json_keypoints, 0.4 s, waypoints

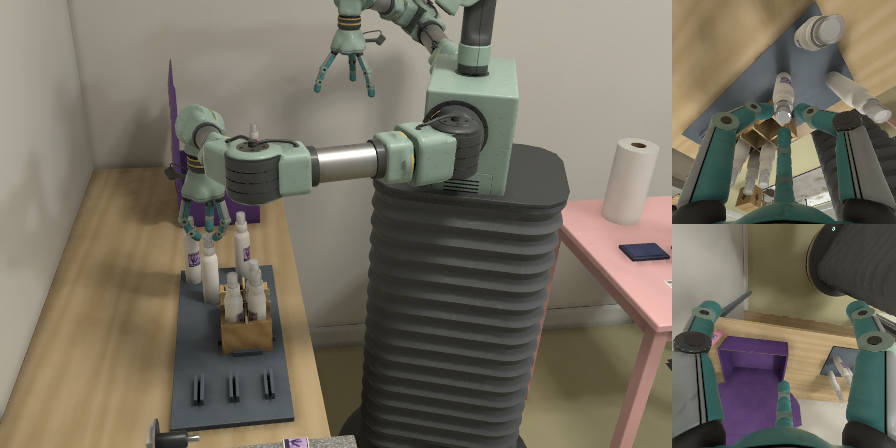R 342 -342 369, 0 0 -100, 0 100 0, 142, tips 0 -82 147, 71 41 147, -71 41 147. L 537 195 189, 0 0 -100, 20 -98 0, 28, tips 0 22 147, 19 -11 147, -19 -11 147. Base. Camera 32 1379 905, 16 -86 -48, -98 -20 3
{"right": {"points": [342.6, -342.5, 488.6, 342.2, -423.4, 368.5, 342.3, -261.3, 368.7], "thumb": [0.0, -81.8, 146.7], "index": [70.7, 40.8, 146.7], "middle": [-70.7, 40.8, 146.7]}, "left": {"points": [537.0, 194.9, 309.4, 542.0, 171.3, 189.4, 532.3, 218.2, 189.4], "thumb": [0.0, 22.5, 146.8], "index": [18.8, -10.9, 146.9], "middle": [-18.8, -10.6, 146.6]}, "base": [0.0, 0.0, 0.000]}

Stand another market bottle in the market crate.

{"right": {"points": [342.6, -342.4, 488.5, 342.3, -423.5, 368.5, 342.3, -261.4, 368.5]}, "left": {"points": [537.0, 195.7, 294.4, 539.5, 184.5, 174.4, 534.9, 206.9, 174.4], "thumb": [0.0, 12.5, 146.9], "index": [12.6, -7.1, 147.0], "middle": [-11.3, -6.9, 146.8]}, "base": [-0.5, -0.4, 0.000]}
